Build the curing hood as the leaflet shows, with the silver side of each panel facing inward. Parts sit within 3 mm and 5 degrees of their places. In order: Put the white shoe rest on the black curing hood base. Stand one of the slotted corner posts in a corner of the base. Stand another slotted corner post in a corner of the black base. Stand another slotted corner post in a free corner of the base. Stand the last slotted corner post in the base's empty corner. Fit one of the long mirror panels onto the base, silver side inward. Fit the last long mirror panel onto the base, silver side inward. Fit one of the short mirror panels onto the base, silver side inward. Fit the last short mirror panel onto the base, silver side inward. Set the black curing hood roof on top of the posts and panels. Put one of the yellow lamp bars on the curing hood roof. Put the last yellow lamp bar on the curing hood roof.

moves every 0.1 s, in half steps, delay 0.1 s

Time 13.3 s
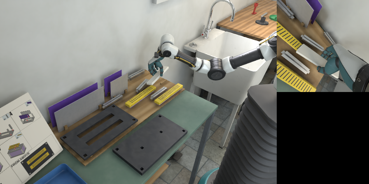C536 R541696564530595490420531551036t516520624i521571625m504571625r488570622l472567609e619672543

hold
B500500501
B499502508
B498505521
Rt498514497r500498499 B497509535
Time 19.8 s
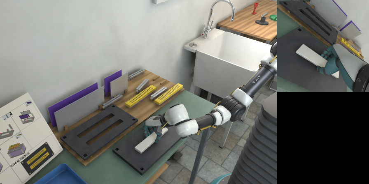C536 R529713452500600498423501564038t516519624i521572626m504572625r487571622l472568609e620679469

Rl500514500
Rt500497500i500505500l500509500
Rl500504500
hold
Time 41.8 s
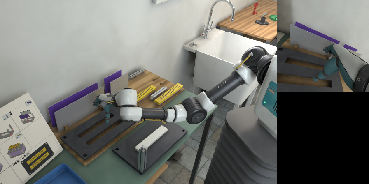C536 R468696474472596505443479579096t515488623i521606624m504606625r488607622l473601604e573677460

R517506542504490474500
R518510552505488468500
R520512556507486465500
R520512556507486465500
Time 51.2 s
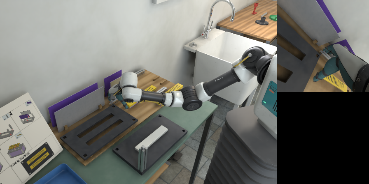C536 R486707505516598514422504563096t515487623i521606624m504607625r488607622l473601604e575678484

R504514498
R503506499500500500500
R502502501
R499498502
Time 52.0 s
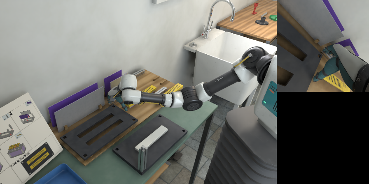C536 R485710506516598513422505563096t515487623i521606624m504605625r488607622l473601604e575678484

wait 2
R498498499500504500500m499503499
R496498500500508500500
R493498500498510499500m499504499
R496498500498508499500
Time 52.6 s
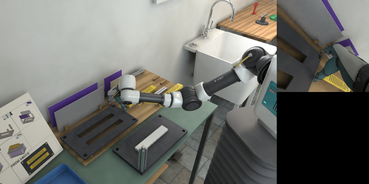C536 R484710506517598513425504566096t515487623i521606624m504605625r488607622l473601604e574678483

hold
R503498499500502500500m500503500
hold
hold
R506498501
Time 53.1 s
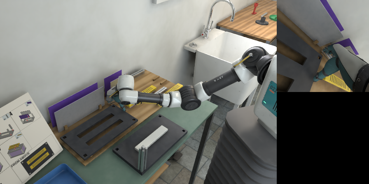C536 R483710506517598512427505568096t515487623i521606624m504606625r488607622l473601604e572676482

R513498505m500503500
R520498509
R525498513
R530498516
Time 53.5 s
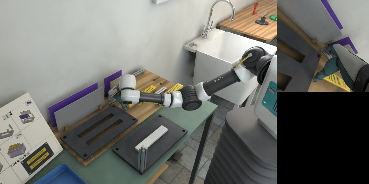C536 R486710507517598512427504568096t515487623i521606624m504608625r488607622l473601604e574678484

R534498518
R537498524m500500501
R541498533m500499501
R544498535i499499500m500498501
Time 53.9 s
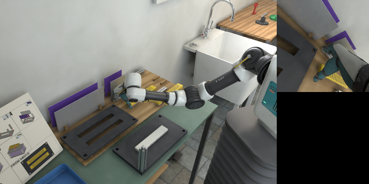C536 R492710512517598512427504568096t515487623i521606624m504610625r488607622l473601604e580681490

R544498535m499497500
R541498536
R543498537m499497500
R543498537
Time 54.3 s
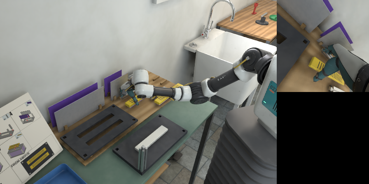C536 R501710520517598512427504568096t515487623i521605624m504607625r488607622l473602604e588683501

R544498535m500498501
R542498534
R541498533
R534498529i500499500
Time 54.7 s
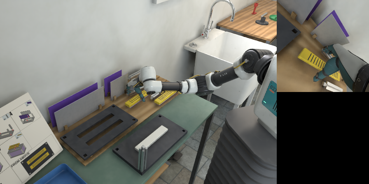C536 R510710528517598512427504568096t515487623i521605624m504607625r488607622l473602604e597681516

R526496520i500497500
R514486508i500496501
R503474502i500500501m501499500
R499466497i500502500
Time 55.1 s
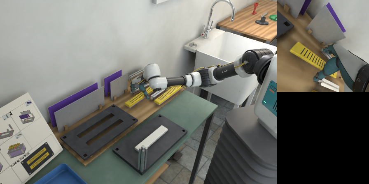C536 R515709532517598512427505568096t515487623i521602624m504605626r488607622l473602604e603675526

R499466497i500503499m500501499
R499478497
R501490498
hold
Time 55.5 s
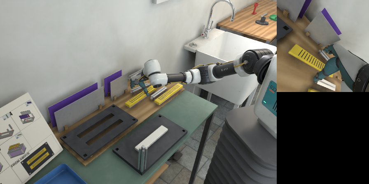C536 R514704532517598512427505568096t515487623i521605624m504606625r488607622l473602603e602672528

hold
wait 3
R499498497
hold
hold
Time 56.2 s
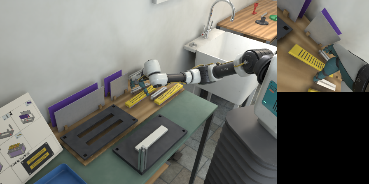C536 R514704532518598511427505568096t515487623i521606624m504606625r488607622l473602603e602672528

hold
R501482498t500512502i500483502m500487501r500488500l500489505
R501468498
R501460498t500512501i500485501m500488500r500489500l500489505
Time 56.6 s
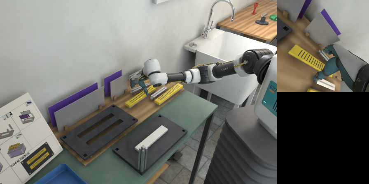C536 R514702532517598512427505568091t515493624i521597625m504600626r488600622l473596606e601672528

R501464498t500511500i500489500m500489500r500489500l500487501
R501476498t500510500i500489500m500489500r500488500l500489500
Rt500511500i500489500m500488500r500489500l500490499
Rt500510500i500494500m500488500r500488500l499497500
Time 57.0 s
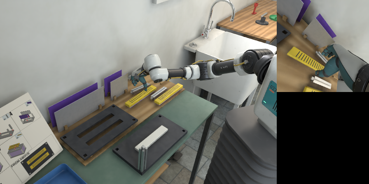C536 R514697532517598511427505568062t515507625i521581626m504585626r488586622l473580609e600668531

Rt500509500i500495500m500493500r500490500l500497500
Rt500509500i500496500m500494500r500495500l500498500
Rt500500499m500498500r500496500 B495497500
Rt500506499i500494499m500495499 B487493500
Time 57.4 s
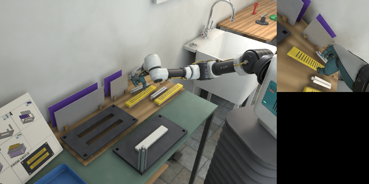C536 R514697532517598512427505568042t515518625i521574626m504576626r488576622l473576609e600668531

Rt500502500i500498500m500498500 B479488501
Rt500509499i500496499m500497499 B472484501
Rt500501500i500503500m500501500 B466481500
B463480500
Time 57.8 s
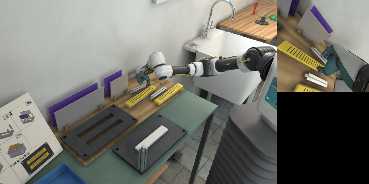C536 R520697539518598512427505568036t515521624i521571625m504573625r488574622l473576609e607667539

B462479501
B463479501
B467481501
B473485500
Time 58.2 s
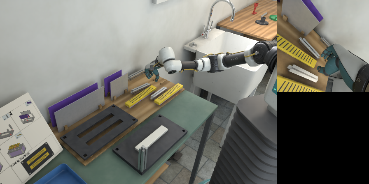C536 R535697554517598511427505568038t515521624i521573625m504574625r488574622l473576609e619668551

B480489500
B489494500
hold
hold
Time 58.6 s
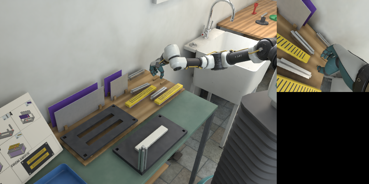C536 R541696561517598511427505568038t515521624i521573625m504574625r488574622l473576609e626668559

hold
hold
hold
hold
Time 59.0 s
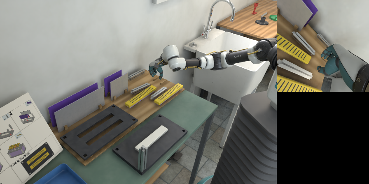C536 R540697560517598512427505568038t515521624i521573625m504574625r488574622l473576609e626668559

hold
R500496496
hold
hold
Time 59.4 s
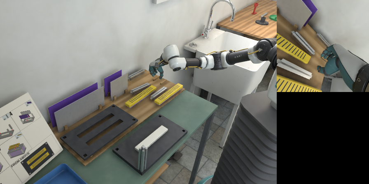C536 R540697560517598512427505568038t515521624i521573625m504574625r488574622l473576609e626668559

R489500496503502499500
R475502492505504499500
R453508481506508497500
R434512475509510496500
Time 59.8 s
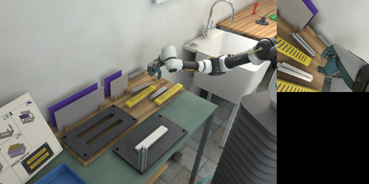C536 R536697559518597513428504570038t515521624i521573625m504574625r488573622l473576609e622673552

R422516468513510494500
R417518467515512495500
R428518472514510496500
R448516478511508497500
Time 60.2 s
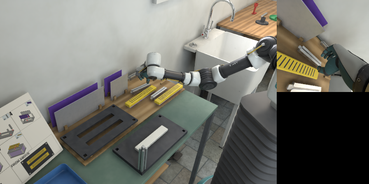C536 R519702553524595519435502576038t515521624i521573625m504574625r488573622l473576609e604677526

R472512488507504500500
R489506496
hold
hold
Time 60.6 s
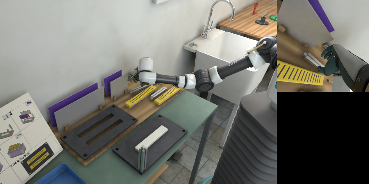C536 R513704551526594523436499577038t515521624i521573625m504574625r488573622l473576609e596673516

hold
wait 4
R504496500
hold
hold
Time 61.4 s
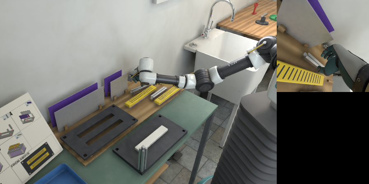C536 R513704551526594523436499577038t515521624i521573625m504574625r488573622l473576609e596673516

hold
R505502499
R505512499
R503524499
R503530499
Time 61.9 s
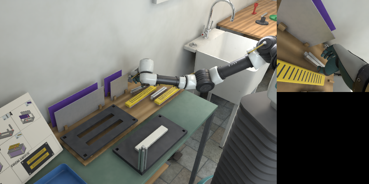C536 R514707551526594523436499577038t515521624i521573625m504574625r488573622l473576609e597673516

R504532500
R504528500
R503518499
R502508497
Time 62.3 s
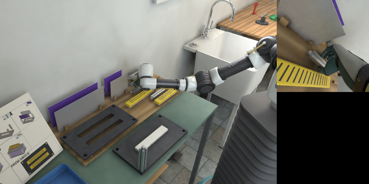C536 R514714552526594523436499577038t515521624i521573625m504574625r488573622l473576609e598675515

hold
Rt500499500
R503496499
hold
Rt500504500i500496500m500495500r500495500l500495500
hold
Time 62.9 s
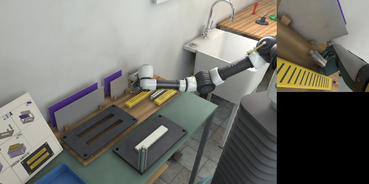C536 R514715551526594523436499577038t515520624i521573625m504574625r488573622l473576609e598675515

Rm500495500r500495500l500495500
Rt500503500i500496500m500495500r500494500l500495500
Rt500503500i501496500m500495500r500495500l500495500
Rt500503500m500495500r500494500l500495500
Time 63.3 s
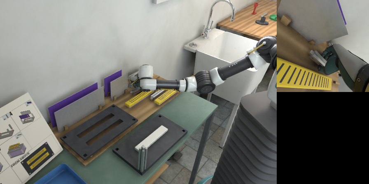C536 R514715551526594523436499577029t515525624i520569625m504568625r488567622l473570609e598675515

Rt500503500i500496500m500495500r500494500l500495500
Rt500504500i500496500m500495500r500494500l500495500
Rt500499500i500496500m500499500r500500499l500495500
Ri500496500m500501500l500495500
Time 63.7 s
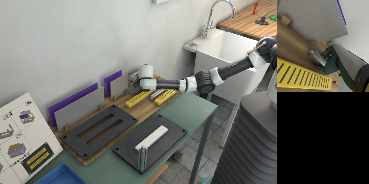C536 R514715552526594523436499577022t515527624i521564625m504563626r488561622l472563609e598675515

Rt500502500i499500500m500499500r500499499l500497500
Rt500510498i500498499m500497499r500499500
Rt501516496i500496498m500495498
Rt501519495i500492498m500494498r500498499
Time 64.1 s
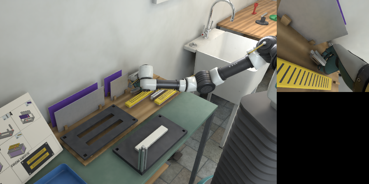C536 R514715552526594523436499577022t515525625i521563625m504562626r488561621l472559609e598675515

hold
R503488499i499491498
R503478499
R503466499i500490497m501493497
